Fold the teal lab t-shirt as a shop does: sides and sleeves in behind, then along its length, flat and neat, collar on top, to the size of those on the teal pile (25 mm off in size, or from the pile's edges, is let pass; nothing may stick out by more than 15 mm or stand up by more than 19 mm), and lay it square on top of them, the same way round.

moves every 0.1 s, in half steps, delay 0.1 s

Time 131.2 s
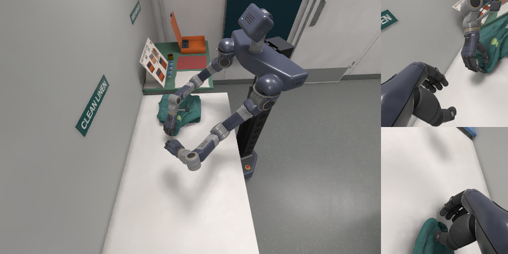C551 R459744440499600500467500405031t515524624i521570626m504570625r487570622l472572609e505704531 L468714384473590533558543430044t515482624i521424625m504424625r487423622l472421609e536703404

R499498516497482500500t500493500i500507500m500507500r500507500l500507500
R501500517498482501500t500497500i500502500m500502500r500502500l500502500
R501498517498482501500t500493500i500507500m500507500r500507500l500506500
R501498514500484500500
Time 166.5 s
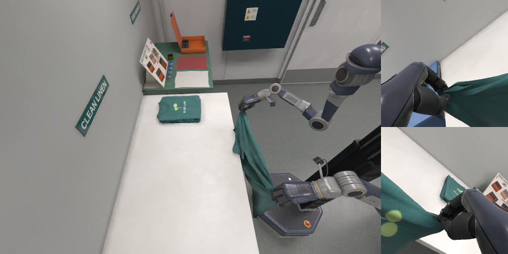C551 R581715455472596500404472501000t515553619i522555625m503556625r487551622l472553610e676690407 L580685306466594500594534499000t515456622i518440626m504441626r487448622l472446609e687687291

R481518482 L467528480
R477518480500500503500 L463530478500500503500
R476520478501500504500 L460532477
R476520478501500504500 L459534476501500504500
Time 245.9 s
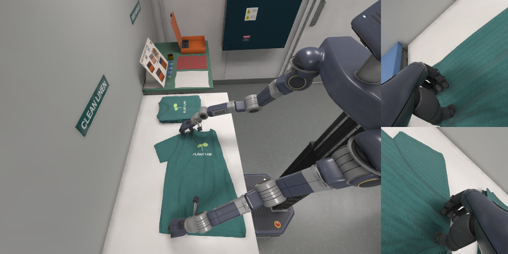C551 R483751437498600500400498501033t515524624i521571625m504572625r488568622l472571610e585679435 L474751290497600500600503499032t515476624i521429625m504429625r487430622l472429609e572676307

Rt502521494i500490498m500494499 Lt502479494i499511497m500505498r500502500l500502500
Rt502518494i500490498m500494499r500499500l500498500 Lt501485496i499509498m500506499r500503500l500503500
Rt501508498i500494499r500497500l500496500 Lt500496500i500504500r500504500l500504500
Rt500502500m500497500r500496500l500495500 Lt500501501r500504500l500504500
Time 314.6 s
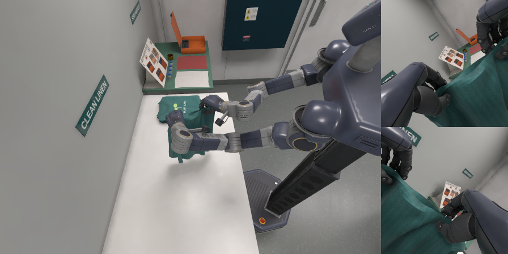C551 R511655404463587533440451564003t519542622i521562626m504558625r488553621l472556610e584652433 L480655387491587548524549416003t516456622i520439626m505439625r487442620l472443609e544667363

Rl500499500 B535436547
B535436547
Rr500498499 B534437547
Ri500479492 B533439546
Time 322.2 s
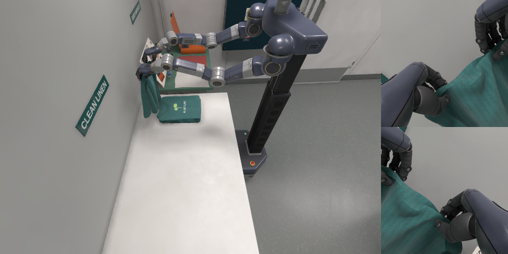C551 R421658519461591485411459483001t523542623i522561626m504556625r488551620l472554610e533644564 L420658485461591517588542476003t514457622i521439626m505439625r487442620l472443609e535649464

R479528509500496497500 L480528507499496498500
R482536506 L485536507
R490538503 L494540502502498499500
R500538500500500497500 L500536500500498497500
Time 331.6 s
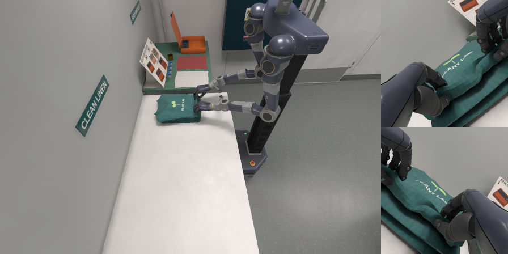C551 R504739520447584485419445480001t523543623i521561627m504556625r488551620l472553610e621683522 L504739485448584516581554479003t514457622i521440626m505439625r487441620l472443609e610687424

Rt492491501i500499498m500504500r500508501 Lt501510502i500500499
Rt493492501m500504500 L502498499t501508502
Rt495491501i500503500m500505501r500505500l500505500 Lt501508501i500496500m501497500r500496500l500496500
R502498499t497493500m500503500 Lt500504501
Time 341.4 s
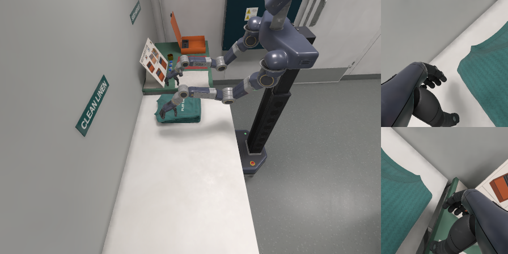C551 R451724547499599511400499503069t515505624i521588625m504589625r487589621l473590608e552688561 L451724458499599489600501501066t515493625i521412626m504412625r488411622l473412610e553687465

R477540500510504503500i500499500r500499500 L476540501491494504500t500501500i500501500r500501500
R486542498507504502500t500501500m500498500 L488544501492496503500r500501500l499496499
R493544498504502502500i500499500m500499500r500498500l500498500 L494546502t499500500l499498499
R497544500t500501500m500498500l499501500 L497544502498498501500i500501500m500501500r500501500l499496499
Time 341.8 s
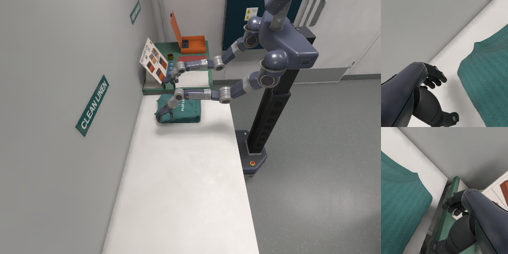C551 R446732547498599517400497505067t515506624i521587625m504588625r487588621l473589609e549686559 L445732458498599484600503504065t515493625i521413626m504412626r488412622l473413610e551686464

R500540497501502502500m500499500r500499500l499503499 L500538503l500499500
R501526494 L501526504
R503512490l500502499 L503512508l500501500
R503502488l500500499 L503502510l500501500
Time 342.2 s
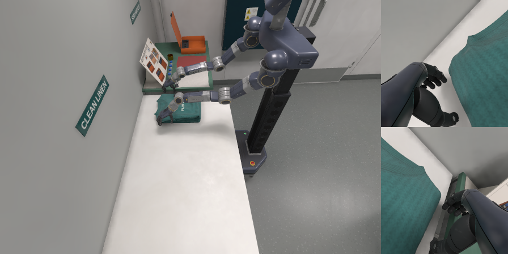C551 R445741547498598518400497506065t515507624i521587625m504587625r487587621l472589609e549686557 L444741459498598483600503505064t515492625i521414626m504413626r488413622l472410609e550686462

R503500485 L504500515
R503498485 L502498516
R502498483l500502499 L502498516
R502498483 L504498515
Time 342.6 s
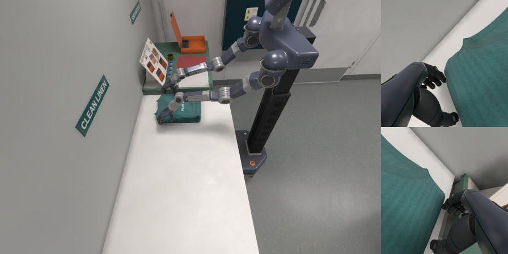C551 R445741544498598518400497506065t515507624i521587625m504587625r487587621l473585610e548686555 L444741462498598483600503505064t515492625i521414626m504413626r488413622l472411609e550685463

R502498483l500502499 L504498515
R502498483l499502499 L504498515
R502498486 L504498515
R503498488 L502498513
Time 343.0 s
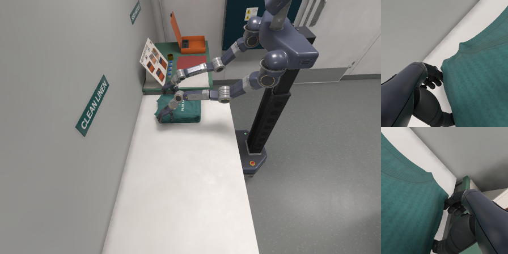C551 R445741540498598518400497506065t515507624i521586625m504587625r487587621l474584611e548686554 L444741466498598483600503505064t515492625i521414626m504413626r488413622l472411609e550685464

R502498489 L503498510
R502498493
hold
hold
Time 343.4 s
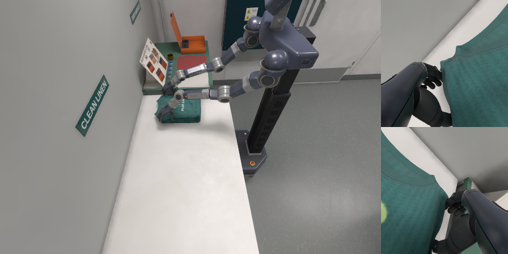C551 R445741538498598518400497506065t515507624i521586625m504587625r487587621l474583611e547686553 L445741468498598483600503505064t514492625i521414626m504413626r488413622l472411609e550684465

hold
Ri501500501
hold
R503496498 Li501499500
Ri500499500
hold
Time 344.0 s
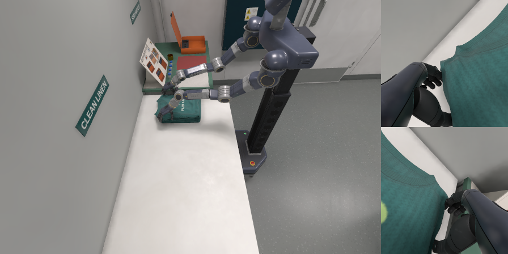C551 R445741538498598518400496506065t515507624i521587626m504587625r487587621l474583611e548686553 L445741468498598483600503505064t514492625i521414626m504413626r488413622l472411609e550684465

hold
R504498505 L504498495i500500499
R503498510 L504498489
R502498513 L503498485
R502498513i500501500 L501498482
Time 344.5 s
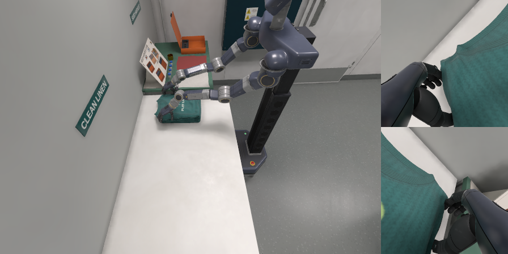C551 R445741540498598518400497506064t515507624i521586626m504587625r487587621l474583611e548686554 L445741466498598483600503505064t514492625i521414625m504413626r488413622l472411609e550685464

R504498515 L503498480i500500501
R502498516 L503498480
R503498518 L503498480
R502498516 L501498482
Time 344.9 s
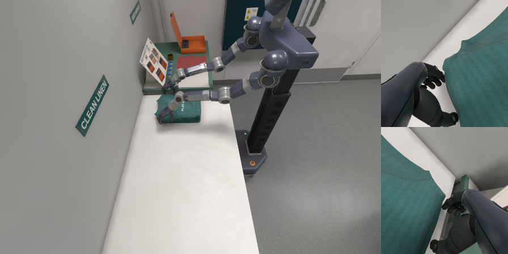C551 R445741544498598518400496506065t515507624i521586626m504587625r487587621l474583611e549687555 L445741462498598483600503505064t514492625i521414626m504413626r488413622l472411609e550685463

R502498513 L503498485
R503498510 L503498488
R502498506
L502498496
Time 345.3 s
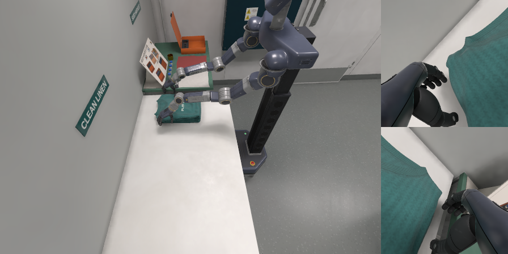C551 R445741546498598518400497506065t515507624i521586626m504587625r487587621l474583611e549687556 L445741460498598483600503505064t514492625i521414626m504413626r488413622l472411609e550686462

R503498500
hold
R504498499 L504498499
R509498498 L510498500
R514498499 L514498499e509504508
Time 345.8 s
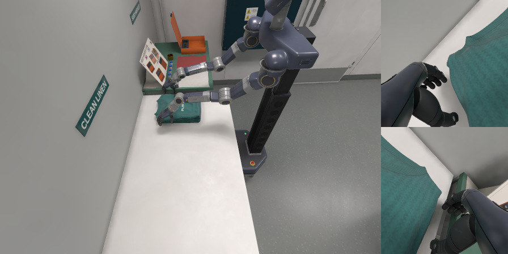C551 R446741546498598518400497506065t515507624i521586626m504587625r487587621l474583611e549687556 L445741460498598483600503505064t514492625i521414626m504413626r488413622l472411609e550686462

R519498498 L519498498
R522498499 L522498499
R523498500e513506510 L523498500
R522498499 L523500500
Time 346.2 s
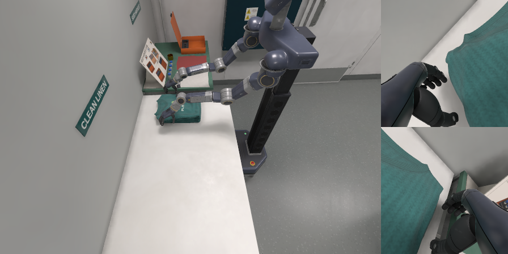C551 R449741546497598518400496506065t515507624i521586626m504587625r487587621l474583611e552690557 L449741459498598483600503505064t514492625i521414626m504413626r488413622l472411609e554688464

R519498498 L520498500
R514498499 L516500498
R510500500
L504500499
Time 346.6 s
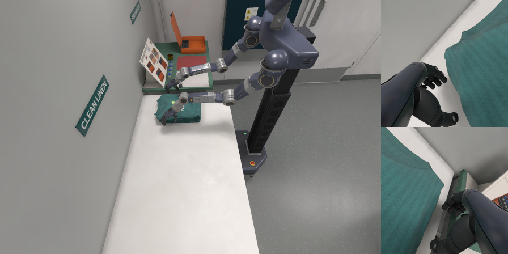C551 R453741546498598518400496506065t515507624i521586626m504587625r487587621l474583611e556691559 L452741460498598483600503505064t514492625i521414626m504413626r488413622l472411609e558691464

R502498499
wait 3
R502498493 L502498506
R503498488 L501498512
R501498484 L501496514
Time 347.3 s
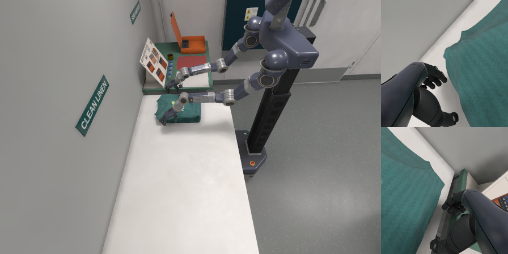C551 R453741546498598518400497506065t515507624i521586626m504587625r487587621l474583611e556692559 L452741460498598483600503505064t514492625i521414626m504413626r488413622l472411609e558691464

R499498483 L502498516
R502498483 L502498519
R502498483 L501498517
R502498483 L502498516
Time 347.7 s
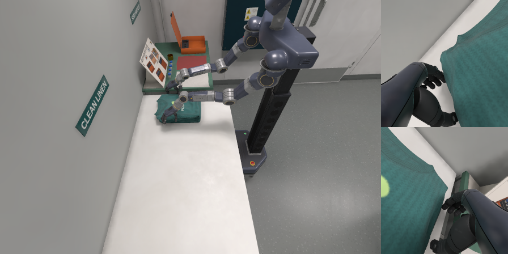C551 R453741542498598518400497506065t515507624i521586626m504587625r487587621l474583611e555691557 L452741464498598483600503505064t514492625i521414626m504413626r488413622l472411609e558690465

R501498484 L502498516
R502498486 L501498514
R500498487 L501498512
R502498489 L502498509
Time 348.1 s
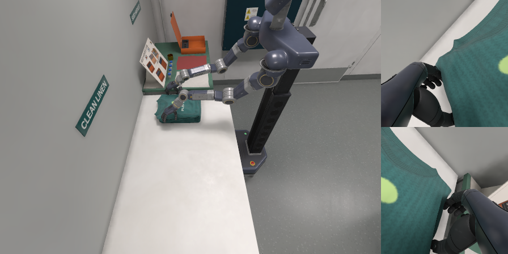C551 R452741539498598518400497506065t515507624i521586626m504587625r487587621l474583611e554691556 L452741468498598483600503505064t514492625i521414626m504413626r488413622l472411609e557689466

R503498490 L502498509
R502498493 L502498506
R502500496 L502500503
hold
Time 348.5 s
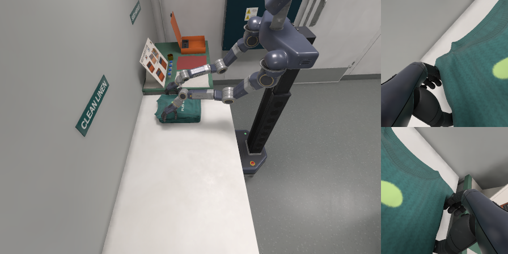C551 R452741537498598518400497506065t515507624i521586626m504587625r487587621l474583611e554691555 L452741470498598483600503505064t514492624i521414626m504413626r488413622l472411609e557689467

hold
R502498503 L502498496t501500500
R502498506 L503498490
R503498510 L503498485
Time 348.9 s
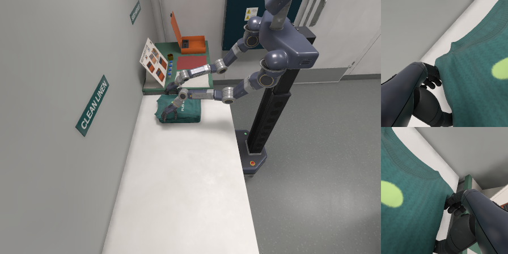C551 R452741537498598518400497506065t515507624i521586626m504587625r487587621l474583611e554691555 L452741470498598483600503505064t514492624i521414626m504413626r488413622l472411609e557689467

R504498515 L503498480
R502498519 L503498478
R502498519 L503498478
R503498520 L502500476
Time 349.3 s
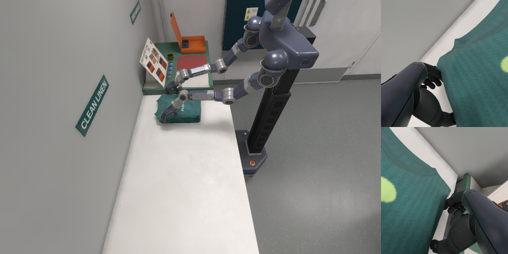C551 R452741540498598518400497506065t515507624i521586626m504587625r487587621l474583611e554691556 L452741466498598483600503505064t515492625i521414626m504413626r488413622l472411609e557690465

R503498520 L502498476
R502498519 L501498479
R501498514 L501498482
R502498509 L503500488
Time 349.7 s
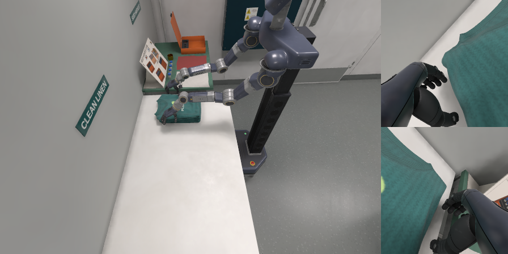C551 R452741545498598518400497506065t515507624i521586626m504587625r487587621l474583611e555691558 L452741461498598483600503505064t515492625i521414626m504413626r488413622l472411609e557691464

hold
hold
hold
R494498499 L494498499
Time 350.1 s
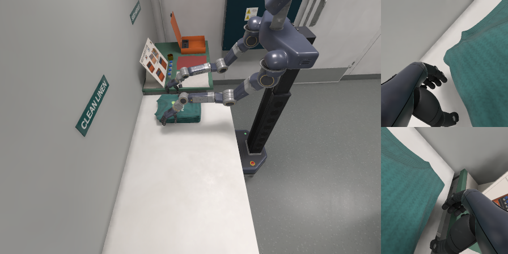C551 R452741546498598518400497506065t515507624i521586626m504587625r487587621l474583611e555691558 L452741460498598483600503505064t515492625i521414626m504413626r488413622l472411609e557691463

R484498499500500497500 L484498499500500497500
R479498499 L479500499
R474500499500500497500 L475500497500500497500
R474500499 L475498497500500497500
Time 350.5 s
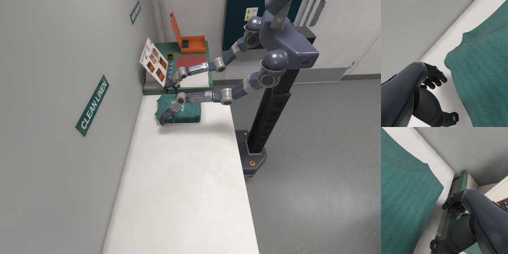C551 R448741546499598518400498506065t515507624i521586626m504587625r487587621l474583611e552689557 L448741460500599483600501505064t515492625i521414626m504413626r488413622l472411609e554688463

R474496499500500497500 L476498498500500497500
R479498499 L480498497
R483498498499500498500 L484498499
R491498494 L492498506500500500500
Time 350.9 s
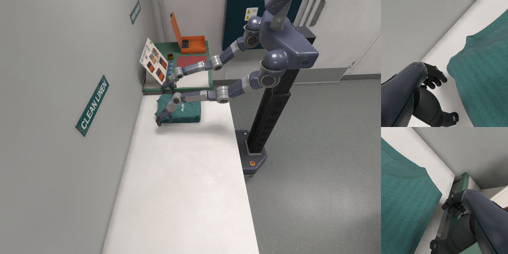C551 R443742546502598518400501506065t515507624i521586626m504587625r487587621l474583611e545683555 L442741459502599483600499505064t515492625i521414626m504413626r488413622l472411609e546682462

R497496490 L498498511
R503498485 L502498516
R503498485 L503498518
R502498483 L503496518
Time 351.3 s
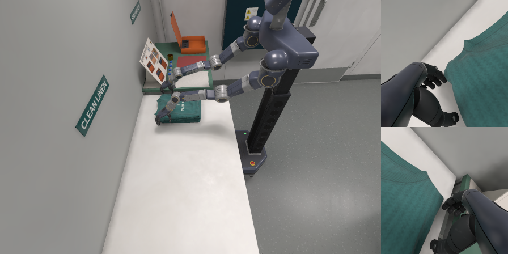C551 R441741543502598517400501506065t515507624i521586626m504587625r487587621l474583611e543681553 L441742463502599483600499505064t515492625i521414626m504413626r488413622l472411609e544680462

R502498483 L503496518
R502498483 L503498518
R503498485 L503500518
R503498488 L504498515
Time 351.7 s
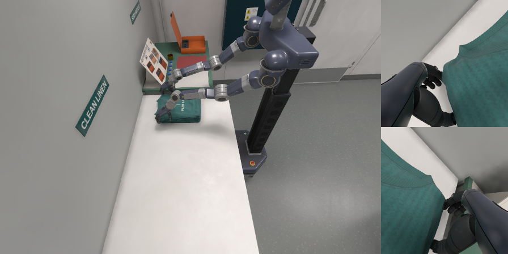C551 R441741540502598517400501506065t515507624i521586626m504587625r487587621l474583611e542681552 L441741466502599483600499505064t515492625i521414626m504413626r488413622l472411609e544679463

R503498488 L504498512
R503496490 L503498510
R503498490 L502498509
R502498493i500500499 L503498508
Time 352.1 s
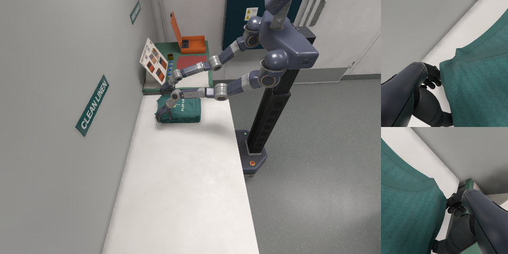C551 R441741538502598517400501506065t515507624i521587626m504587625r487587621l474583611e542680550 L441741469502599483600499505064t515492625i521414626m504413626r488413622l472411609e543678463

R504498495
L504498502
L504498499
R502498503 L504498495
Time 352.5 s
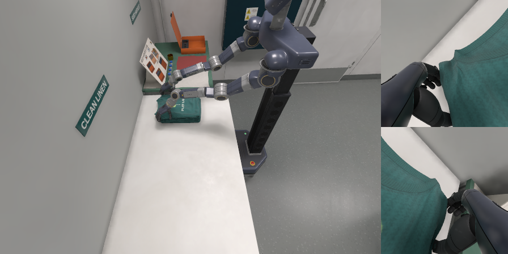C551 R441741537502598517400501506065t515507624i521587625m504587625r487587621l474583611e542680550 L441741470502599483600499505064t515492625i521414626m504413626r488413622l472411609e543678464

R503498508 L504500489
R503498510i500500501 L503498485i499500500
R502498513 L504498482
R503498518 L503498478
